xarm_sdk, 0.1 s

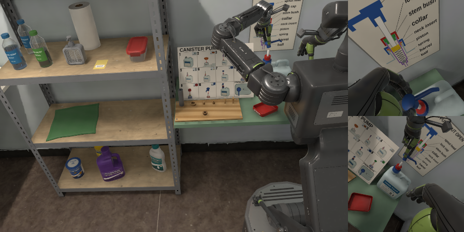R 281 3 1078, 0 0 -100, 100 0 0, 96, tips 15 -12 123, 21 106 124, 4 106 125, -13 107 122, -28 104 102. L 577 71 1029, -17 -21 -96, -98 9 15, 25, tips 15 -26 124, 24 -66 125, 6 -67 126, -10 -42 56, -22 -41 51. Base. Camera -793 560 1742, 76 3 -65, -4 -100 -9
right.set_servo_cartesian([280.7, 2.6, 1078.4, -179.9, -0.2, 90.0])
right.set_gripper_position(850)
right.move_thumb(15.0, -12.0, 123.1)
right.move_index(21.1, 105.6, 124.2)
right.move_middle(4.0, 106.3, 125.3)
right.move_ring(-12.5, 106.7, 121.6)
right.move_little(-28.1, 104.4, 102.2)
left.set_servo_cartesian([577.1, 71.3, 1029.4, 171.1, -13.0, -93.4])
left.set_gripper_position(222)
left.move_thumb(15.0, -26.0, 123.9)
left.move_index(24.1, -65.5, 125.5)
left.move_middle(6.4, -66.7, 125.7)
left.move_ring(-9.9, -42.1, 56.2)
left.move_little(-21.7, -41.4, 51.4)
base.move(0.0, 0.0, 0.0)

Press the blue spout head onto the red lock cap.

right.set_servo_cartesian([280.9, 2.4, 1078.4, -179.9, -0.2, 90.0])
right.move_thumb(14.9, -12.0, 123.1)
left.set_servo_cartesian([577.2, 71.5, 1029.3, 171.2, -13.0, -93.4])
left.set_gripper_position(90)
left.move_thumb(16.2, -45.4, 118.9)
left.move_index(22.9, -56.8, 123.3)
left.move_middle(5.9, -56.5, 122.2)
left.move_ring(-10.0, -42.3, 55.9)
left.move_little(-21.0, -40.6, 52.0)
